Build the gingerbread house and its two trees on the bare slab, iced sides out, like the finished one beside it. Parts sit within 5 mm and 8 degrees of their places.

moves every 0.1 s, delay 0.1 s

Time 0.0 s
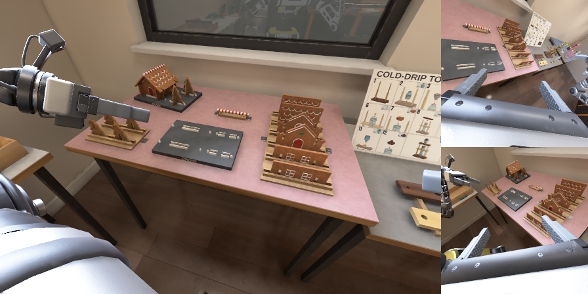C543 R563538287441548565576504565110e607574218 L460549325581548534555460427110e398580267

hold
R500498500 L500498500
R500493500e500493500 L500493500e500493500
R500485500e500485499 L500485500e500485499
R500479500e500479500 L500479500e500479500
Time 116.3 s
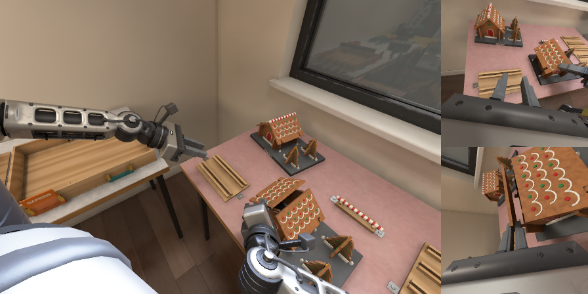C543 R530614315525545586538576448005e580590235 L487597350579557521526500404028e391534299

R505508494
hold
R500501500
hold
R500501500500500500523
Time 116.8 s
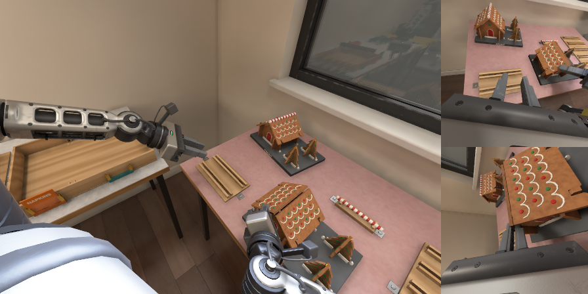C543 R531617313525545586538577448005e581591232 L487597350579557521526500404028e392534299

hold
hold
hold
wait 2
R498492488
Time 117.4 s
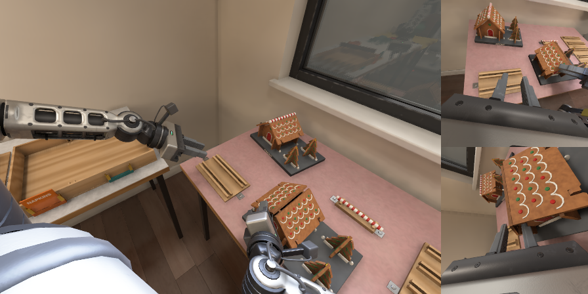C543 R531617313525545585538577448028e581591232 L487597350579557521526500404028e392534299

R496484475499499500500
R498479464499494497500
R503476460499489494500
R516478462498486492500e540480480
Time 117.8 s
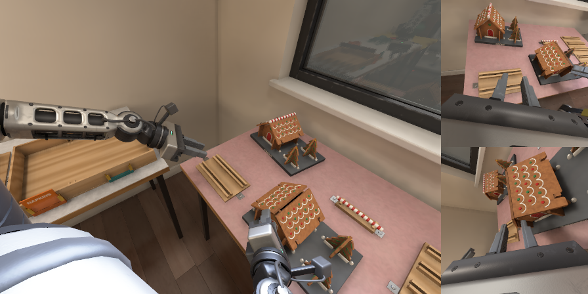C543 R530610301521546586543575450028e584591229 L487597350579557521526500404028e392534299

R528482468498485491500e550469475
R538488479498484491500
R544494488498484491500
R546498496498484491500
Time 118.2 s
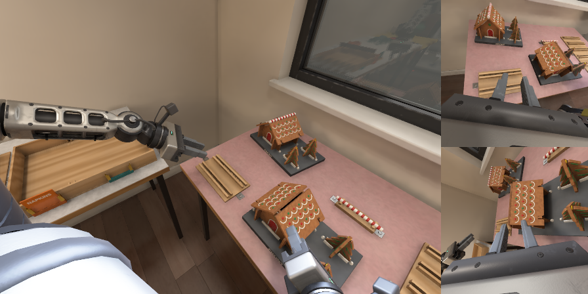C543 R543603289507546588563567460028e604579218 L487597350579557521526500404028e392534299

R546501501498484491500
R545504506499484490500
R544506508499484490500
R542507509499484491500
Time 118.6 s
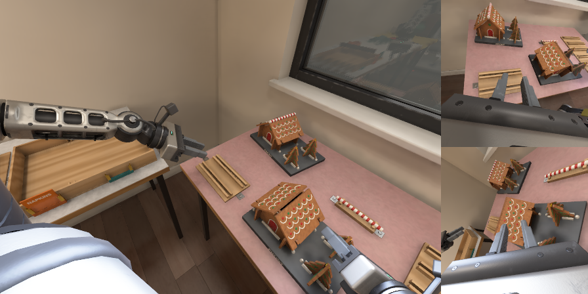C543 R563604290493548587580555476028e619557200 L487597350579557521526500404028e392534299

R541508511499484491500
R540509512499484490500
R538510513500484490500
R536511515500484491500
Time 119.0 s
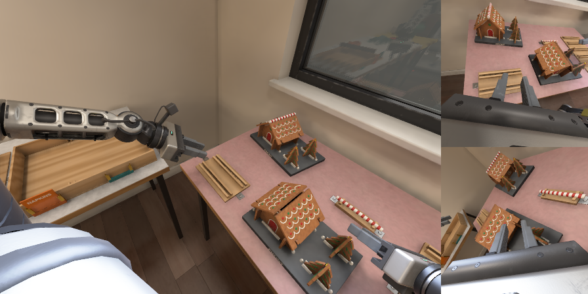C543 R581608295480551584590543495028e622546194 L487597350579557521526500404028e392534299

R535512515500484491500
R534512516501484490500
R532513515501484490500
R530514516500484490500
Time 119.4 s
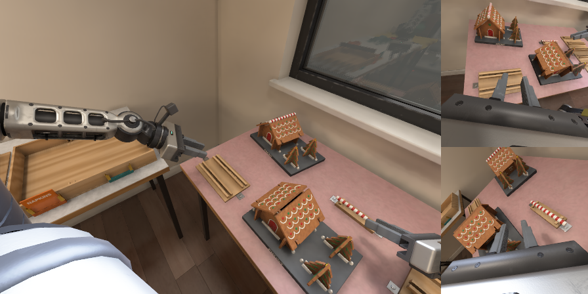C543 R596613302468554578594529518028e623542199 L487597350579557521526500404028e392534299

R529515517500485489500
R526516517501485489500
R523518517501485489500
R520519518501485490500
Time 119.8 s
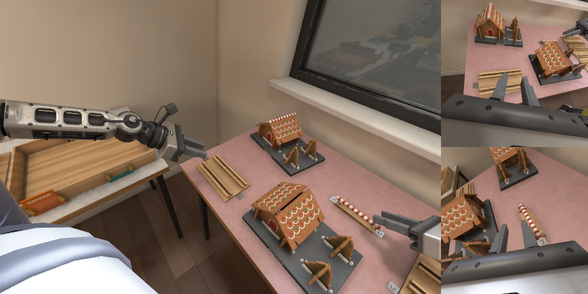C543 R608619309460559570590514540028e622545210 L487597350579557521526500404028e392534299

R516521517501486490500
R509520514501489491500
R503515510501492493500
R500509505501495496500
